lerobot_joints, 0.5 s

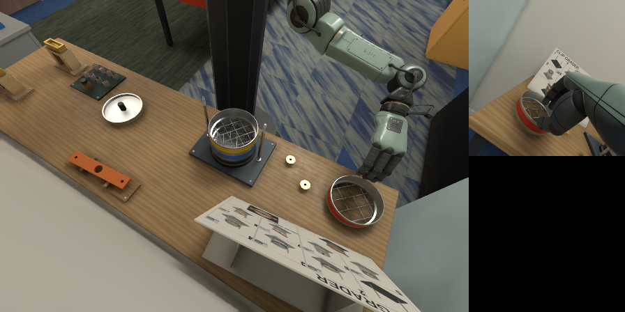R joints -36 25 58 -63 -73 88, 695 204 91, 34 -27 -90, 71 -56 43, 30, tips 20 32 149, 27 81 150, 5 81 150, -16 81 145. Torso joints 756. Base. Camera 868 -249 656, -48 12 -87, 23 97 0
{"j1.pos": -36.0, "j2.pos": 25.4, "j3.pos": 58.5, "j4.pos": -62.9, "j5.pos": -73.5, "j6.pos": 88.5, "grip.pos": 26, "thumb_x.pos": 19.6, "thumb_y.pos": 31.5, "thumb_z.pos": 148.5, "index_x.pos": 27.2, "index_y.pos": 81.0, "index_z.pos": 149.7, "middle_x.pos": 5.1, "middle_y.pos": 80.9, "middle_z.pos": 150.2, "ring_x.pos": -15.9, "ring_y.pos": 81.4, "ring_z.pos": 145.0, "t1.pos": 756.3, "forward.pos": 0.0, "left.pos": 0.0, "turn_left.pos": 0.0}

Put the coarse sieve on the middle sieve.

{"j1.pos": -36.0, "j2.pos": 25.6, "j3.pos": 56.5, "j4.pos": -63.3, "j5.pos": -72.6, "j6.pos": 90.1, "grip.pos": 19, "thumb_x.pos": 19.6, "thumb_y.pos": 35.5, "thumb_z.pos": 148.5, "index_x.pos": 27.2, "index_y.pos": 77.0, "index_z.pos": 149.7, "middle_x.pos": 5.2, "middle_y.pos": 74.9, "middle_z.pos": 149.2, "ring_x.pos": -15.9, "ring_y.pos": 77.4, "ring_z.pos": 145.0, "t1.pos": 756.3, "forward.pos": 0.0, "left.pos": 0.0, "turn_left.pos": 0.0}
